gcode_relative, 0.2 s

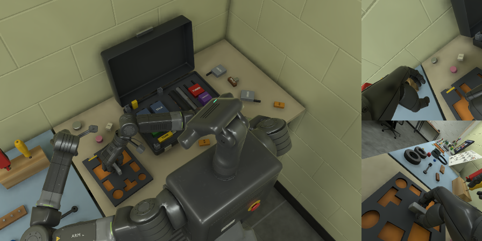R 401 180 33, 0 0 -100, -7 100 0, 13, tips 15 32 125, 24 59 126, 6 61 125, -10 40 66, -22 39 60. L 504 289 152, 0 0 -100, -100 0 0, 34, tips 15 -22 124, 24 -71 125, 6 -71 125, -10 -40 66, -21 -39 59. Base. Camera -258 328 1268, 46 -33 -82, -59 -81 0

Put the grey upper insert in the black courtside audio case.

T1 G91 G1 X0.0 Y0.0 Z0.0 A0.0 B0.0 C0.0 S0.0
T1 M100 (thumb) 1.0 15.7 -4.8
T1 M100 (index) -1.6 -1.3 -2.3
T1 M100 (middle) -1.0 -7.8 -3.7
T1 M100 (ring) 0.3 -0.1 -3.0
T1 M100 (little) 0.4 0.0 -1.8
T2 G91 G1 X0.0 Y0.0 Z0.0 A0.0 B0.0 C0.0 S34.5
